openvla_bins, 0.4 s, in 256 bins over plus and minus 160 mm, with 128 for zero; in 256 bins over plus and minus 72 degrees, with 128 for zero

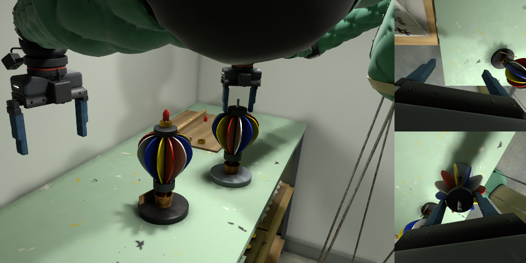R 125 -73 1069, -6 93 35, 98 0 18, 70. L -267 12 648, -5 93 35, 61 -25 75, 110. Base. Camera 547, 6 -93 -35

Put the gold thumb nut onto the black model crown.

127 94 123 129 118 124 169 128 128 128 128 128 128 255 128 128 128
